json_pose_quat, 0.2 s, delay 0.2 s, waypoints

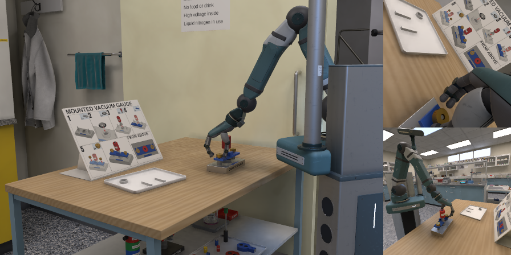R 337 344 75, 8 -5 -100, 55 84 0, 36, tips 14 20 124, 24 71 125, 6 71 125. Base. Camera -1208 926 455, 94 -29 -16, -29 -96 -1
{"arm": {"position": [0.337, 0.344, 0.075], "rotation": [0.043, 0.287, 0.957, -0.012], "gripper": 0.036, "thumb": [0.014, 0.020, 0.124], "index": [0.024, 0.071, 0.125], "middle": [0.006, 0.071, 0.125]}, "base": [0.000, 0.000, 0.000]}

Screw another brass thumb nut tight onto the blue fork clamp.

{"arm": {"position": [0.338, 0.345, 0.081], "rotation": [0.042, 0.290, 0.956, -0.012], "gripper": 0.034, "thumb": [0.015, 0.022, 0.124], "middle": [0.007, 0.072, 0.125]}}
